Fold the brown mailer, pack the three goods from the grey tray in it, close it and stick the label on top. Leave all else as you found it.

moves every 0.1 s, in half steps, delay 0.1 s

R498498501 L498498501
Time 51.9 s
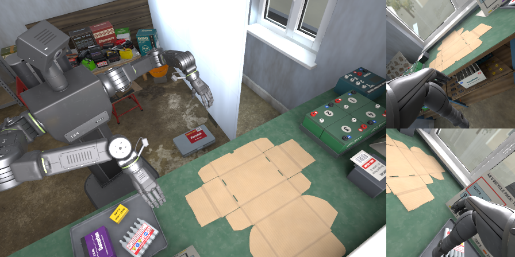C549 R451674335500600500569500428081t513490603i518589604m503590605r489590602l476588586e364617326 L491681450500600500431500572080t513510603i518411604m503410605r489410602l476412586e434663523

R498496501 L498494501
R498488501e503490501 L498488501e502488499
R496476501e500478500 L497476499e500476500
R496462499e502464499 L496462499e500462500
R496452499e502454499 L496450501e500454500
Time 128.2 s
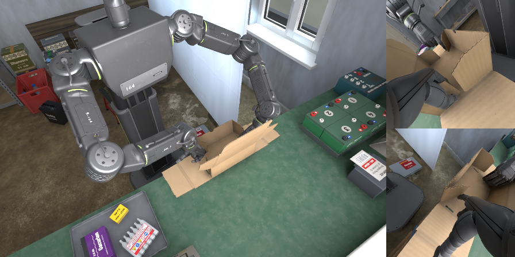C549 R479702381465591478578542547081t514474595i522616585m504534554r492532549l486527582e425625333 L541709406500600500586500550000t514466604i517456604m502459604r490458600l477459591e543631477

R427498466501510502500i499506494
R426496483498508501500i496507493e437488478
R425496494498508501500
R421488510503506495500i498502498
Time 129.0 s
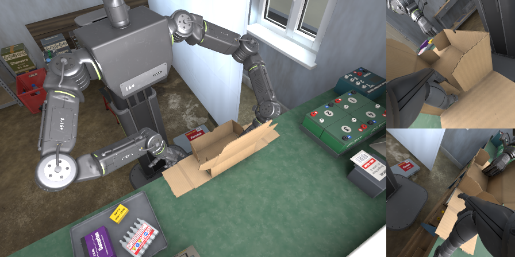C549 R452698378471595485585533541081t514474596i522621581m504534554r492532549l486527582e396623325 L541709406500600500586500550000t514466604i517456604m502459604r490458600l477459591e543631477

R550510595509506482500e550566535
R567508569507508487500e562552531
R571500533505508490500e554524519
R563490495
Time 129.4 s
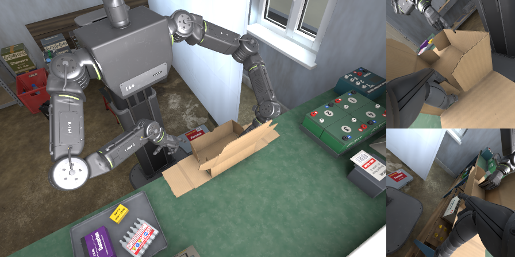C549 R458699395482598492590520540081t514474595i522621581m504534554r492532549l486527582e401634331 L541709406500600500586500550000t514466604i517456604m502459604r490458600l477459591e543631477

R553482469
R536484466
R521490479
hold
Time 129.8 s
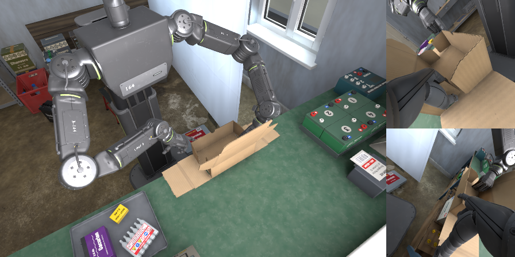C549 R468697392484599493591517538081t514474596i523620581m504534554r492532549l486527582e406632330 L541709406500600500586500550000t514466604i517456604m502459604r490458600l477459591e543631477

hold
R488504510i498501500
R468512531i498500500
R445518534i499500500
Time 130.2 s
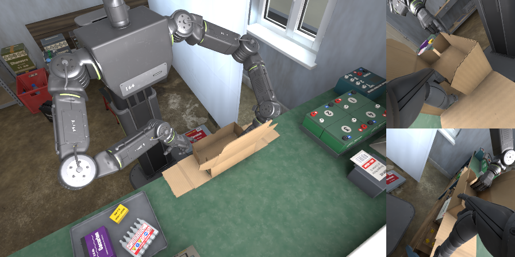C549 R468696391484599493591517538081t514474596i522621581m504534554r492532549l486527582e406631330 L541709406500600500586500550000t514466604i517456604m502459604r490458600l477459591e543631477

R431520519501502497500i501500500
R422520497501502496500
R419518481503500495500
R419518468501502497500e403476490
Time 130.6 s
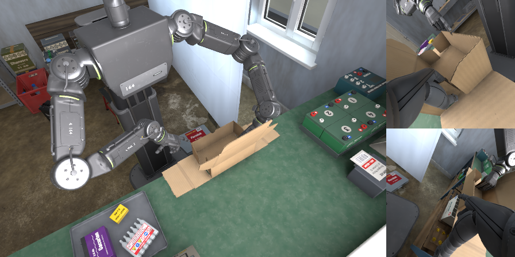C549 R457700395486599494591516537081t514474595i522621581m504534554r492532549l486527582e397635331 L541709406500600500586500550000t514466604i517456604m502459604r490458600l477459591e543631477

R421522455502506499500e401468493
R423526446501510502500e403464498
R424528444501512502500e403462505
R425526441499512503500
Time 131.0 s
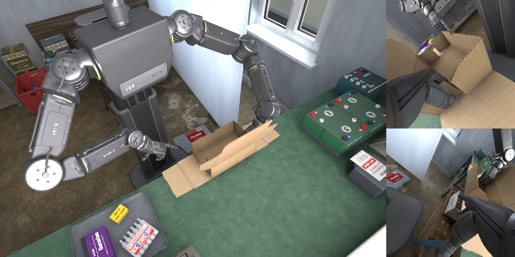C549 R442703388487599495593514535081t514474596i522621581m504534554r492532549l486527582e379630330 L541709406500600500586500550000t514466604i517456604m502459604r490458600l477459591e543631477

R424526444499512503500
R425526441499512503500
R426526443499512503500
R440522454
